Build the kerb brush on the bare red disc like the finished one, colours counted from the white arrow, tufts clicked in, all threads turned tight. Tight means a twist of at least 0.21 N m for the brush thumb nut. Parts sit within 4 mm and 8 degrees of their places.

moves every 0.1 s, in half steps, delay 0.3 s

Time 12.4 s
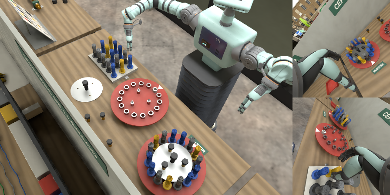C553 R489772556500600500498500400043t513511605i520566606m505567605e531735636 L622707402500600500578500563080t513510603i518411604m503410605e701702430

hold
R502496502
Ri500501500
R502500502t500499500
R502522502
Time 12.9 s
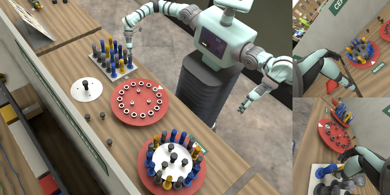C553 R489782556500600500498500400034t512516605i520562605m505564605e533742635 L622707402500600500578500563080t513510603i518411604m503410605e701702430

R502548502e511540494
R502568502
R502576502t500503500i500498500m500497500
R502564502t500509500i500492500m500491500
R504542501t500507500m500493500
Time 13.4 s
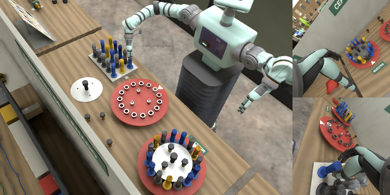C553 R489792556500600500498500400035t512515605i520563605m505563605e535749634 L622707402500600500578500563080t513510603i518411604m503410605e701702430

R502518500t501507499i500497500m500497499
R502504500t501513497i499494499m500494498
Rt502518495i499493498m500492497
R502492502t501512496i499494498
R500472502t501513496i499493498
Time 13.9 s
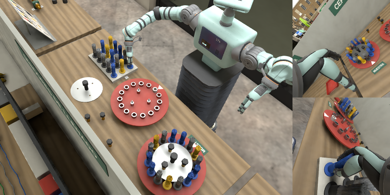C553 R490803556500600500498500400020t513524604i520556605m505557605e537756632 L622707402500600500578500563080t513510603i518411604m503410605e701702430

R500448500
R502422500
R504406499498500500500t501515495i499493498m499491497
R509418481t501517495i499492498m499490497
R515440460t501518494i499491498e476478486
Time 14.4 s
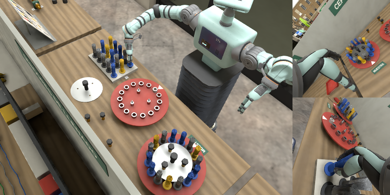C553 R489793556500600501498501400018t513525604i520555605m505556605e535749634 L622707402500600500578500563080t513510603i518411604m503410605e701702430

R522466435m500490496
R529482414
R533488404
R534488402
R536488403e462526426
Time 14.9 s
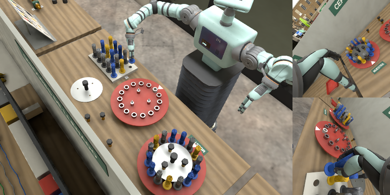C553 R494779543500600500498500400017t513525604i520555605m505556605e527743629 L622707402500600500578500563080t513510603i518411604m503410605e701702430

R536488403e466528419
R536488403e469524413
R535490405e471520410
R536490403e476518406
R534490402e483514403
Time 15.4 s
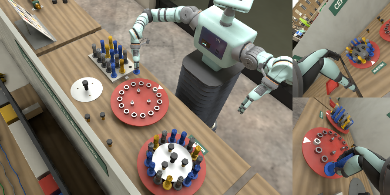C553 R503777515500600500498500400017t513525604i520555605m505555605e516749608 L622707402500600500578500563080t513510603i518411604m503410605e701702430

R533488404e489508403
R535488405e495506402
R535490405
R535490405
R533488404
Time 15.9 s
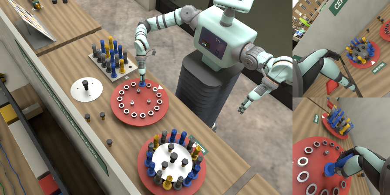C553 R512775488500600501498501400017t513525604i520555605m505556605e512752581 L622707401500600500578500563080t513510603i518411604m503410605e701702430

R533488404
R533490408
R529492418
R523492439
R515494462
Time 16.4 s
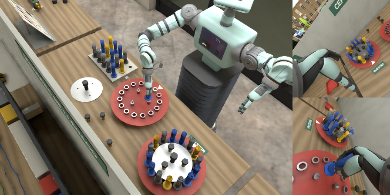C553 R521773461500600501498501400017t513525604i520555605m505556605e515749555 L622707401500600500578500563080t513510603i518411604m503410605e701702430

R507496483
R502496498
hold
hold
hold
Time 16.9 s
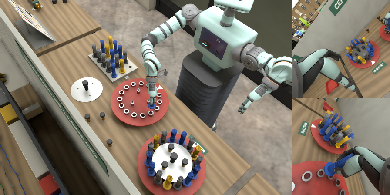C553 R525772451500600500498500400017t513525604i520555605m505555605e519747545 L622707401500600500578500563080t513510603i518411604m503410605e701702430

Rt500518494i498491497
R499498504
hold
hold
R499496504
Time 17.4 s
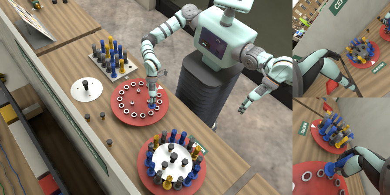C553 R525772451500600500498500400017t513525604i520555605m505556605e519747545 L622707401500600500578500563080t513510603i518411604m503410605e701702430

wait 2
R500524502
R499550504
R499558504
R501554504
R501540504
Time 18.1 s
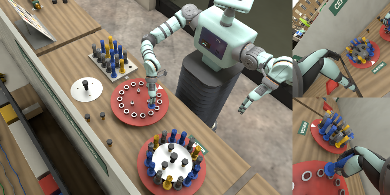C553 R524774451500600500498500400017t512525604i520554605m505556605e519748546 L622707401500600500578500563080t513510603i518411604m503410605e701702430

R502526502
R502512502
hold
hold
R499496504
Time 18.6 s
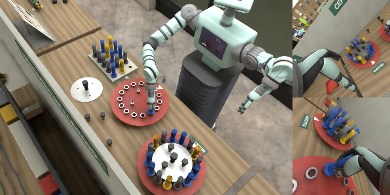C553 R524788451500600500498500400017t512525604i520554605m505556605e522755547 L622707401500600500578500563080t513510603i518411604m503410605e701702430

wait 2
R500506502
R502514502
R503518505
R503518505
R501518504
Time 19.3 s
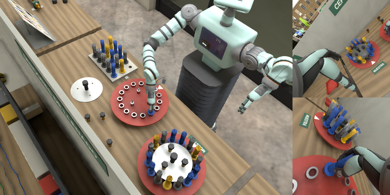C553 R524790451500600500498500400017t512525604i520554605m505556605e523756547 L622707401500600500578500563080t513510603i518411604m503410605e701702430

R501524504
R499524504t503519494
hold
hold
R499504504
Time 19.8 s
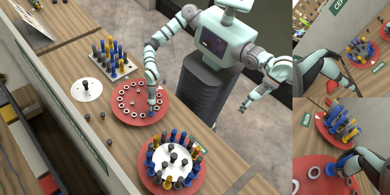C553 R525792452500600499498499400017t511525604i519554605m505556604e523757548 L623707402500600500578501563080t513510603i518411604m503410605e701702430

R499492504
R500490502
hold
hold
hold
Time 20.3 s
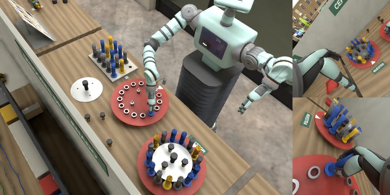C553 R525791451500600500498500400017t512525604i520554605m505555605e523757548 L622707401500600500578500563080t513510603i518411604m503410605e701702430

R499496504t501515495i499494498m500493497
R499498504t500505499i500498499m500497499
R501500504t500499500i500501500m500501500
R500496502t500498500i500501500m500501500
R500474502t500498500i500501500m500502500
R499448504t500498500i500502500m500502500e493482493
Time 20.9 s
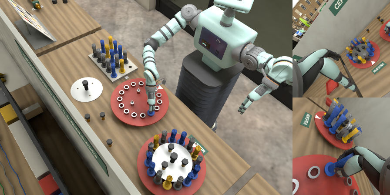C553 R525791452500600500498500400018t512525604i520555605m505556605e523757548 L622707401500600500578500563080t513510603i518411604m503410605e701702430

R499428508500502500500t500494500i500506500m500505500
R493424515500506500500t501491500i500508500m500506500
R476446534500510500500t501494500i499507500
R457472557500514500500i499504500
R444490577500518500500i498496500
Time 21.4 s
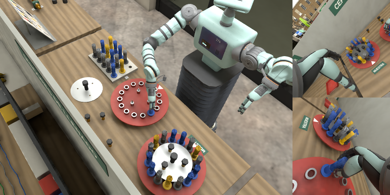C553 R525782452500600500497500400026t512521605i520560605m505560606e521753547 L622707401500600500578500563080t513510603i518411604m503410605e701702430

R438500588500518500500i499492500m500499500
R434502588500518500500i500494500
R436504586502518498500
R439504583502518498500
R439504583500520500500e495504572
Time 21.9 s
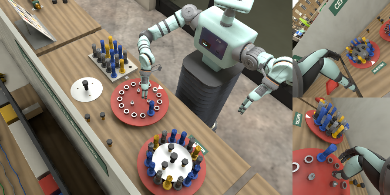C553 R513775467500600499484499401038t513515605i519567605m505564605e514751562 L622707402500600500578500563080t513510603i518411604m503410605e701702430

R436504584500520500500
R436504586502518500500
R436502586502518500500
R436502586500520500500
R436502584500520500500
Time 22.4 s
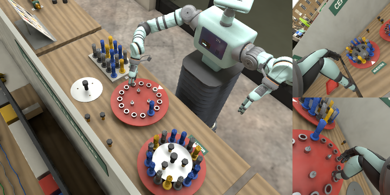C553 R495777490500600499466500406036t513515605i520563605m505563605e512751583 L622707401500600500578500563080t513510603i518411604m503410605e701703430

R436502584500518500500
R436504584502518502500e513492551
R436504584502520502500e514492545
R438502585500520500500e513488543
R438502585500518500500e512490537
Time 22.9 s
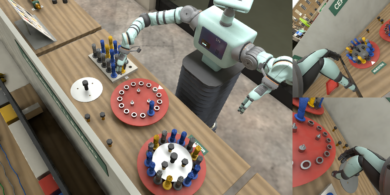C553 R475778515500600499449500414036t513515605i520563605m505563605e514747604 L622707402500600500578500563080t513510603i518411604m503410605e701702430

R436504584502518500500e511490530
R437502582502520500500
R439502583500520502500
R438502585500518502500
R438502585502518500500
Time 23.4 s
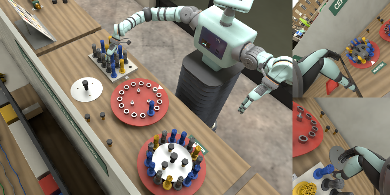C553 R459779536501600500435500424036t513515605i520563605m505563605e517744613 L622707402500600500578500563080t513510603i518411604m503410605e701702430

R436502584502520500500
R437502582500520502500
R439502583500520502500
R441502579502518500500
R445502571502516500500
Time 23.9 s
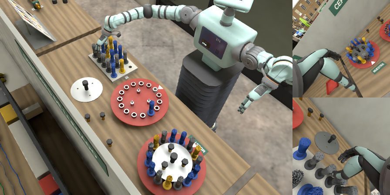C553 R442781559501600500423500437036t513515605i520563605m505563605e518742617 L622707402500600500578500563080t513510603i518411604m503410605e701702430

R458500553502514502500
R476500534502510502500
R489498516
hold
R502496500
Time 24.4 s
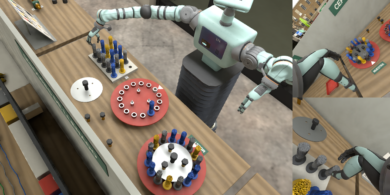C553 R426782579501600499413500450036t513515605i520563605m505563605e515740612 L622707402500600500578500563080t513510603i518411604m503410605e701702430

hold
hold
hold
R502496498
hold
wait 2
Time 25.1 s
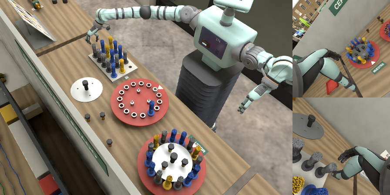C553 R424782581500600500413500451036t513515605i520563605m505563605e515740611 L622707402500600500578500563080t513510603i518411604m503410605e701702430

R502522498
R502550498
R502570500
R502578500t500502500i500497500m500497500
R502564500t500508500i500491500m500491500
R504542503t500512500i500489500m500488500
